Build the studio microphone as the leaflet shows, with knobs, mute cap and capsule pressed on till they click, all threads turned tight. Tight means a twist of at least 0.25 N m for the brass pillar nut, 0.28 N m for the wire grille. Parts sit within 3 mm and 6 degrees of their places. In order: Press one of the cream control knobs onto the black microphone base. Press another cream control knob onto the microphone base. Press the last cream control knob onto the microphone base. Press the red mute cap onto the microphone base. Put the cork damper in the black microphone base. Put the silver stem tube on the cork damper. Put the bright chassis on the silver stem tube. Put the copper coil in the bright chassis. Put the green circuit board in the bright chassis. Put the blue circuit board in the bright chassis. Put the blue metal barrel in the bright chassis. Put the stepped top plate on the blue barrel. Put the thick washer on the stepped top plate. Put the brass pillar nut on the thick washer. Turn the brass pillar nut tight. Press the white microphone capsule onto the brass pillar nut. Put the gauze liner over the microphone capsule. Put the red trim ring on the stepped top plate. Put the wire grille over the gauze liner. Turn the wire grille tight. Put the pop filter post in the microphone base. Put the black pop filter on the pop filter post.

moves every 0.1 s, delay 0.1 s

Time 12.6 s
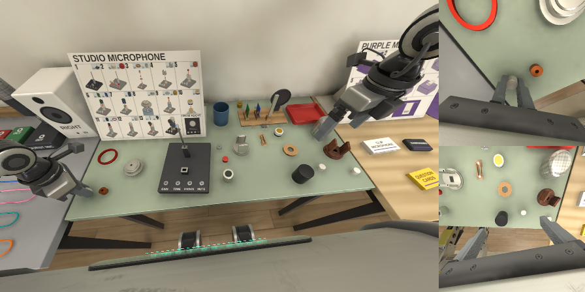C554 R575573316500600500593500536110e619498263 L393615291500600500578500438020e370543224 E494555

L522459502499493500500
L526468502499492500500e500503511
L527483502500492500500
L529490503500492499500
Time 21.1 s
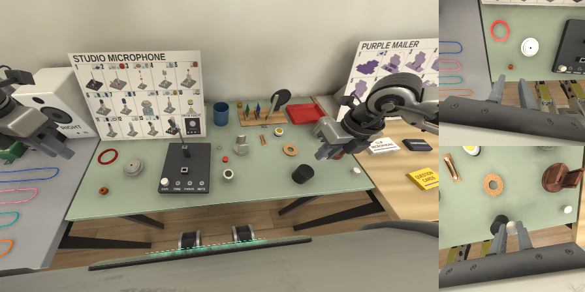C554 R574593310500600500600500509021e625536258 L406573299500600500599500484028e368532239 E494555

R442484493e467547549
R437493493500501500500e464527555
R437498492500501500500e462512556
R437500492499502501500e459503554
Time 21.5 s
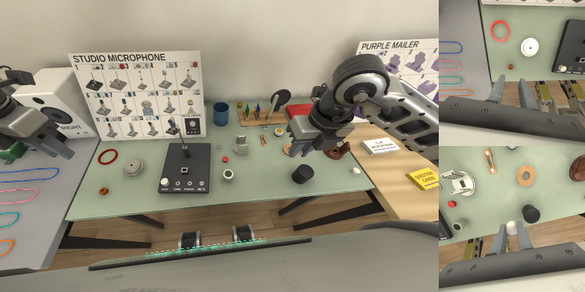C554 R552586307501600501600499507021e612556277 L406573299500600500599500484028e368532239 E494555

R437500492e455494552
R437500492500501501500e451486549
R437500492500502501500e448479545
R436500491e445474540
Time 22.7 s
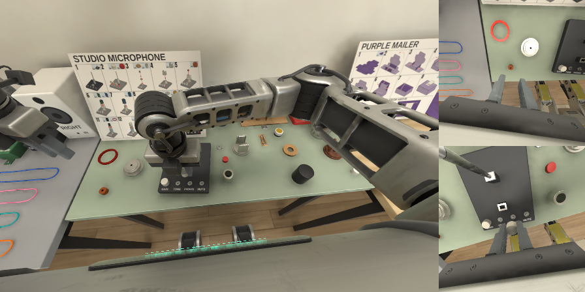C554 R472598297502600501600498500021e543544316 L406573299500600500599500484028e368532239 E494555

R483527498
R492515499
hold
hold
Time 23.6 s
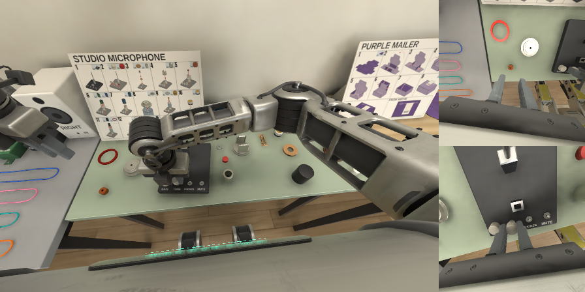C554 R465608296500600501600500500021e535550312 L406573299500600500599500484028e368532239 E494555

R500504500
hold
hold
R500499500
R500496500
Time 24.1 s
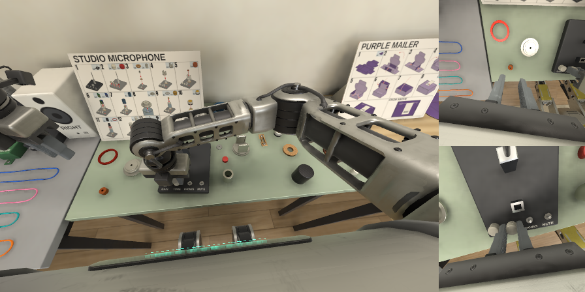C554 R465609296500600500600500500021e535550312 L406573299500600500599500484028e368532239 E494555

R500495500
hold
hold
hold
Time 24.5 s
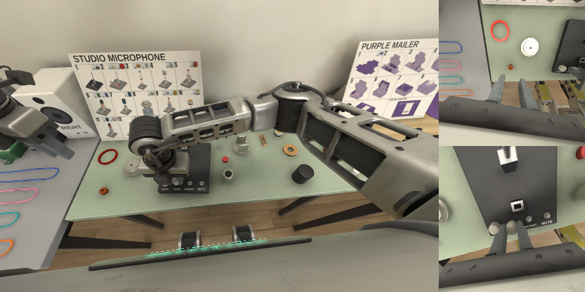C554 R465607296500600500600500500021e535550312 L406573299500600500599500484028e368532239 E494555

R500501501
R500502501501500500500
R500504501
R500506500
hold
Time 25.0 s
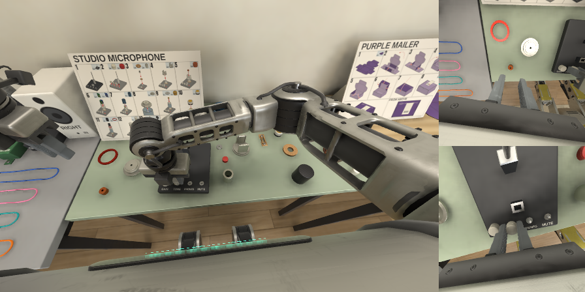C554 R465609296500600501600500500021e535550312 L406573299500600500599500484028e368532239 E494555

hold
hold
hold
R500504500
R500508500
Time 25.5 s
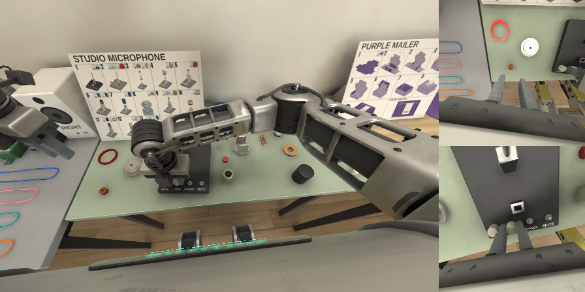C554 R465609296500600501600500500021e535550312 L406573299500600500599500484028e368532239 E494555

R500509500
R500511500
hold
hold
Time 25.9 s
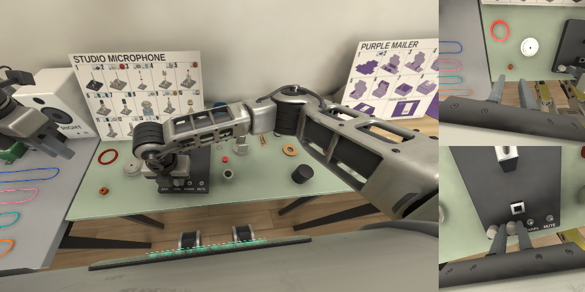C554 R465611296500600501600500500021e535551312 L406573299500600500599500484028e368532239 E494555

R500504501
R500499501
R500497501
hold
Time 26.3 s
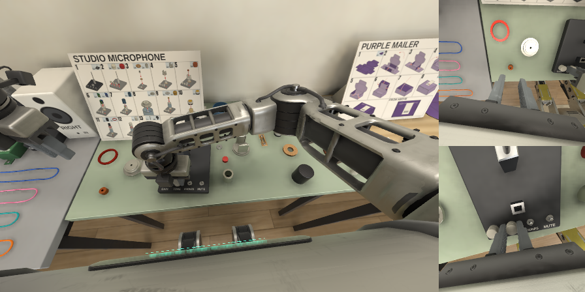C554 R465611296500600501600500500021e535551312 L406573299500600500599500484028e368532239 E494555

hold
hold
R500497501500500500510
R500497501500500500507
hold
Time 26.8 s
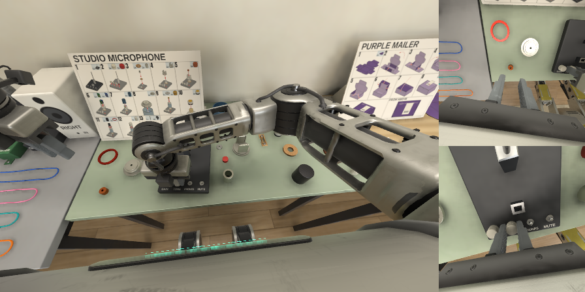C554 R465610296500600501600500500029e535551312 L406573299500600500599500484028e368532239 E494555

hold
R500498500
R500488500
R502477500
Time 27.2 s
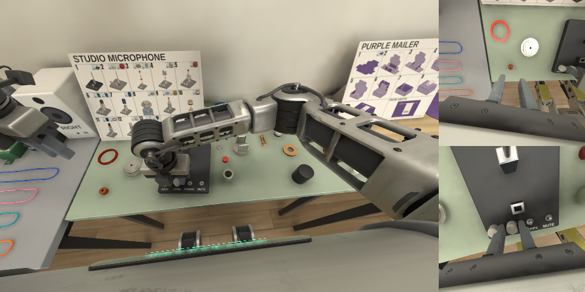C554 R465610296500600501600500500028e535550312 L406573299500600500599500484028e368532239 E494555

R515471501500501500500
R531472502e529492508
R547482503500501500500e544496507
R558494505500502500500
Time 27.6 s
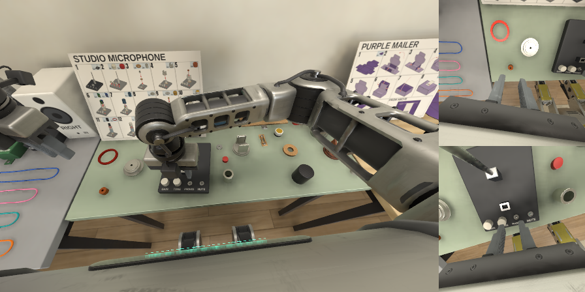C554 R474597297500600501600500499028e542546315 L406573299500600500599500484028e368532239 E494555

R563499506499502500500
R564500505499502499516
R564501504500502499500
R564501504500502499500
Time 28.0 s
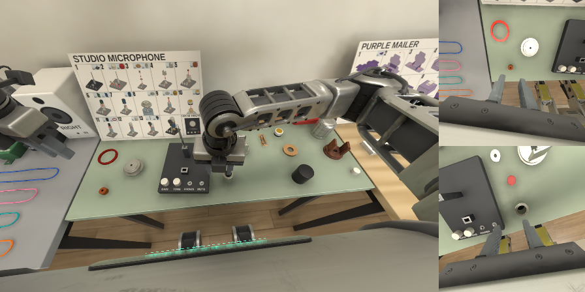C554 R498596299500600501600501496044e569544314 L406573299500600500599500484028e368532239 E494555

R564501505499502499500
R564501505499502499500
R564501505500502500500
R564500505500502500500
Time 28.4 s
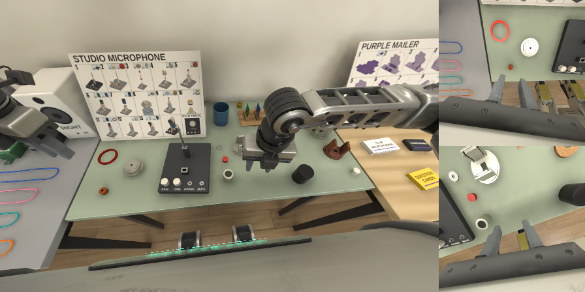C554 R526596301500600500600500493044e598540301 L406573299500600500599500484028e368532239 E494555

R564500505
R563501505500502499500
R563504505500502499500
R564507505500502499500
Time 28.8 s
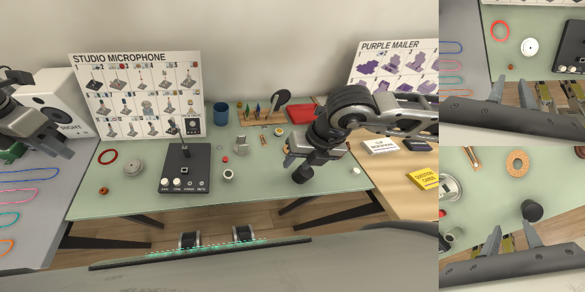C554 R557597304500600500600500490044e620533275 L406573299500600500599500484028e368532239 E494555

R563510505500502499500
R562513505500502500500
R561515505500502500500
R561516505
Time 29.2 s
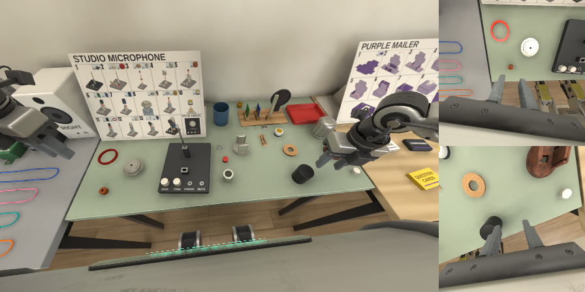C554 R584602306499600500599501487044e627527253 L406573299500600500599500484028e368532239 E494555

R560517505500501499500
R558516504500502499500e501499489
R546512503
R532508503
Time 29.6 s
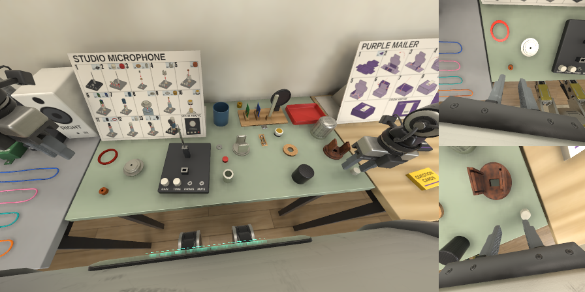C554 R610609308500600500599500484044e627524245 L406573299500600500599500484028e368532239 E494555

R517504501
hold
R500500500
hold
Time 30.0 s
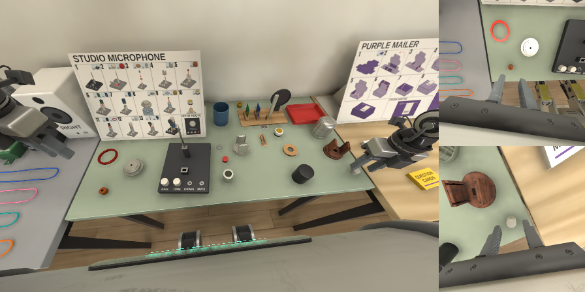C554 R616610308500600500599500485044e627524244 L406573299500600500599500484028e368532239 E494555

R499501500
R499507500
R499514501500501500500
R500516501
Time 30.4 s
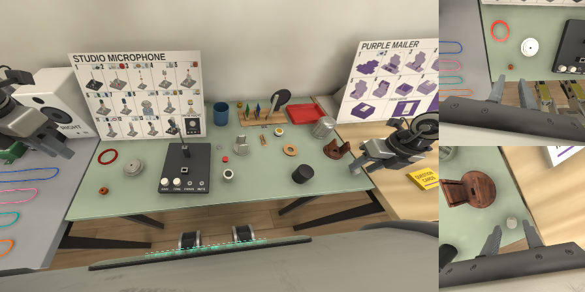C554 R616612308500600500599500484044e627524245 L406573299500600500599500484028e368532239 E494555

R500514500
R500508499
hold
hold
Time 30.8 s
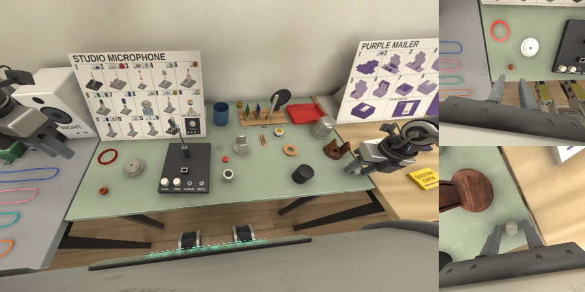C554 R616617308500600500599500484044e627525247 L406573299500600500599500484028e368532239 E494555

R500500501500500500460
R500500501500500500460
R500500500500500500471
hold
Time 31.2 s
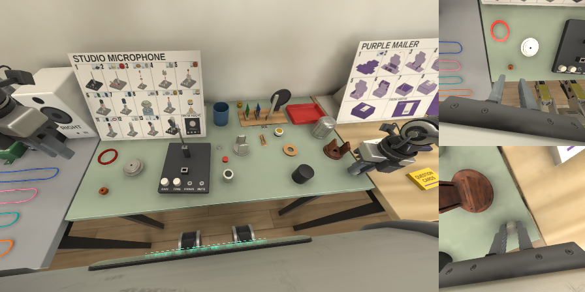C554 R616617308500600500599500484021e627525247 L406573299500600500599500484028e368532239 E494555

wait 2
R500486500
R498470500
R491458499500499500500
R481454498
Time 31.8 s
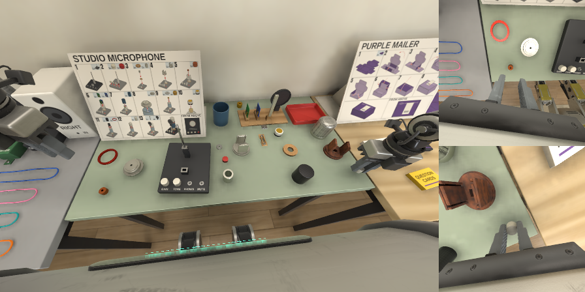C554 R616613308500600500599500484021e627524244 L406573299500600500599500484028e368532239 E494555

R463466497499499500500
R447484495499498500500
R439495495
R438499495500498501500
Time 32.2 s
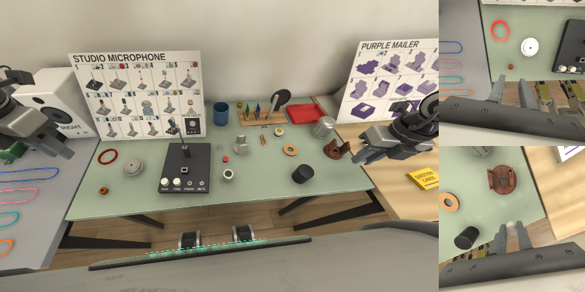C554 R600596307501600500599499486021e627522243 L406573299500600500599500484028e368532239 E494555

R438500495500498501500
R438501494500498501500
R437501495500498501500e489517551
R437500495500498500500e483517557
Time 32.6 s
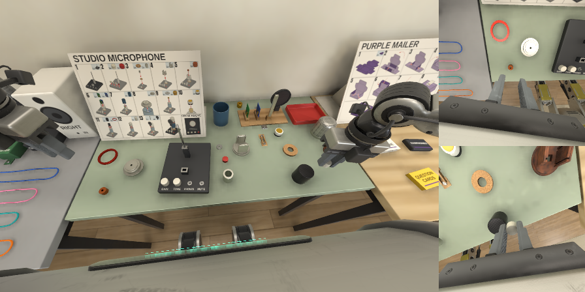C554 R573596305500600500599500489021e626528257 L406573299500600500599500484028e368532239 E494555

R439499495500498500500e475516560
R438500494
R438500495500498501500
R438500495
